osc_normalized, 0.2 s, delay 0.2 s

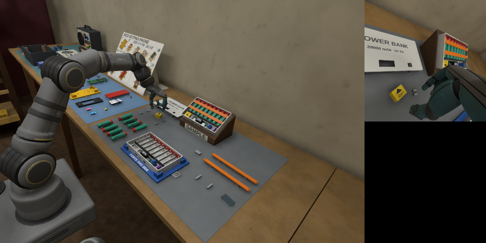R 565 89 62, -7 7 -99, 61 -79 -10, 22, tips 13 15 105, 13 63 106, 5 37 62. Base. Camera 51 -585 508, 60 61 -52, 73 -68 6

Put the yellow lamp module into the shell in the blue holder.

[0.003, 0.006, -0.001, -0.007, -0.002, -0.012, 0.46, 0.000, 0.000, 0.000, 0.000, 0.000, 0.000, 0.000, 0.000, 0.000, 0.000, 0.000, 0.000]
